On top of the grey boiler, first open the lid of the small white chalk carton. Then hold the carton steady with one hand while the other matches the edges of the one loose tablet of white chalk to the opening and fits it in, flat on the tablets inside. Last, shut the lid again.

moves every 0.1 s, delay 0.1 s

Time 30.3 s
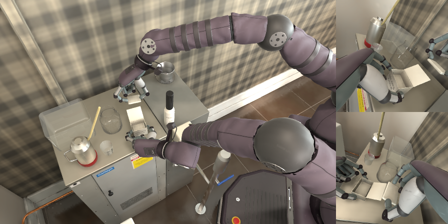C553 R465676390506598482405500470026t515513623i515572623m507537566r491537558l477536552e573598391 L470695371470547583594500534034t515494640i515426641m507464571r491467563l478467556e551596301

R510519458495497499500
R507523472497498499500
R504524485
R502522493
R501515497
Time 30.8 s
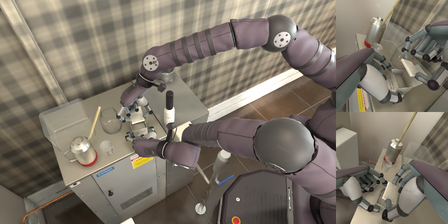C553 R469683373509597476406500465026t515513623i515572623m507537566r491537558l477536552e572597388 L470695371470547583594500534034t515494640i515426641m507464571r491467563l478467556e551596301

hold
hold
hold
hold
R502500500499500502500
R502500500499500503500
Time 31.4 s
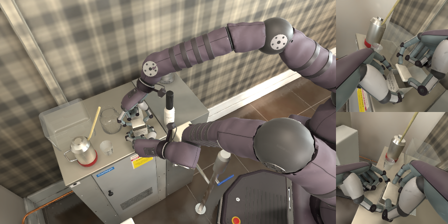C553 R469687372509597476406500465026t515513623i515572623m507537566r491537558l477536552e571599388 L470695371470547583594500534034t515494640i515427641m507464571r491467563l478467556e551596301

R503501500499500504500
R503501500499500504500
R503502500499500504500
R503501499498500503500
R502502500
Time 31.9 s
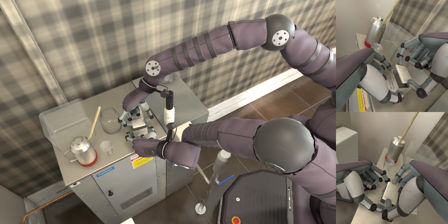C553 R470688373505597475406495465026t515513623i515572623m507537566r491537558l477536552e573598391 L470695371470547583594500534034t515494640i515426641m507464571r491467563l478467556e551596301

R501502500499500501500
R501503500500500501500
R502503499
R503502500
hold
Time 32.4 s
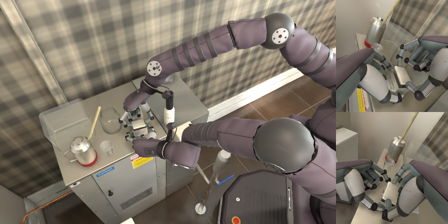C553 R470689372503596474407493465026t515513623i515572623m507537566r491537558l477536552e573598392 L470695371470547583594500534034t515494640i515427641m507464571r491467563l478467556e551596301

R503500501
R502500500500500499500
R501501500501500497500
R500501499502500496500
R499501499502500495500
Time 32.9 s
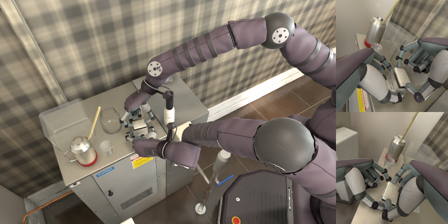C553 R470690373503596474406494465026t515513623i515572623m507537566r491537558l477536552e573598392 L470695371470547583594500534034t515495640i515427641m507464571r491467563l478467556e551596301

R499501499502500495500
hold
R500500499501500498500
R501499499
hold
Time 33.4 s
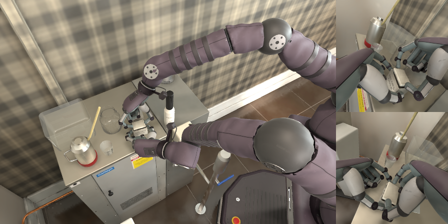C553 R470691373509597476406500465026t515513623i515572623m507537566r491537558l477536552e571600389 L470695371470547583594500534034t515495640i515427641m507464571r491467563l478467556e551596301

hold
hold
R501500501500501500500
R501501502500502500500t501510498m500501499
hold
R501501501
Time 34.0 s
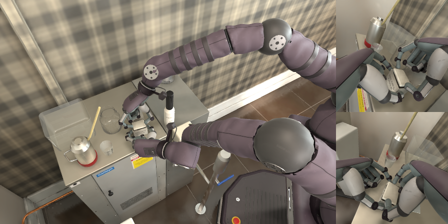C553 R470691373509597476406501466026t515513623i515572623m507537566r491537558l477536552e571600389 L470695371470547583594500534034t515495640i515427641m507464571r491467563l478467556e551596301

R501500500
hold
hold
Rt501508498i501491497
Rt500503499i500497499
Rt499499500i500501500
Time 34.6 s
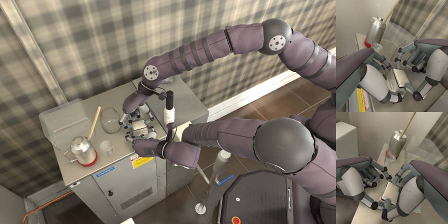C553 R470691373509597476406501467027t516513623i515572623m507538565r491537558l477536552e571600389 L470695371470547583594500534034t515495640i515427641m507464571r491467563l478467556e551596301

Rt500496501i500503502
Rt501495503i500504504
Rt500496502i500503502m500498505r500498504l501498503
R501498500m500499507r500498506l501498505
R501492499m500499507r500498506
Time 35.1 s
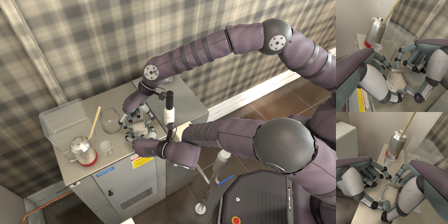C553 R470691373509597476406501467032t516509625i515575626m507537566r491536559l477535553e571600389 L470695371470547583594500534034t515494640i515427641m507464571r491467563l478467556e551596301

R501484500t500506497i500495497m499499510r501497509l500498508
R498479507t500513497i500488497l500498506
R496479515i500489498r500499504
R492483525t500505499i500495499
R490486533i500496500
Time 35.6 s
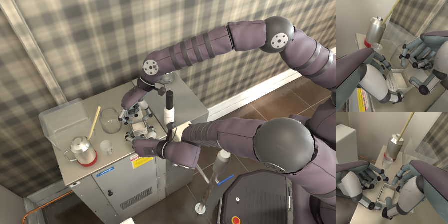C553 R469686375509597476406501467016t515519622i515565623m506535579r492532570l478532562e572599389 L470695371470547583594500534034t515494640i515427641m507464571r491467563l478467556e551596301

R488491537
R488497538500499501500i500498500
R490507532
R493515524t500503500i501496499m500500499r500500499l500500499
R498517511i500499500m500500501r500500501l500500501
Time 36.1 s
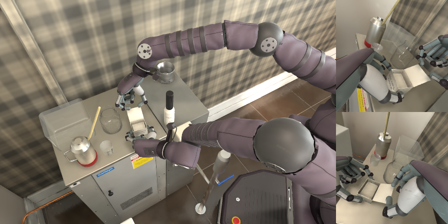C553 R464683388509597476406500466014t515519621i516562623m506535579r491532570l478532562e569607394 L470695371470547583594500534034t515494640i515427641m507464571r491467563l478467556e551596301

R501515500t500503500i500497499m500500499r500500499l500500499
R503509495t500501500i499502500m500500501r500500501l500500501
Ri500501500
hold
hold
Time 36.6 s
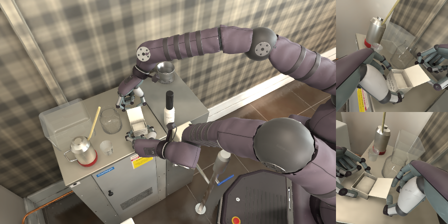C553 R463689391509597476406500466010t515523622i516561622m506535579r491532570l478532563e567611395 L470695371470547583594500534034t515494640i515427641m507464571r491467563l478467556e551596301

R502493492e499497493
R504487486
R506483479
R508483476
R509487474
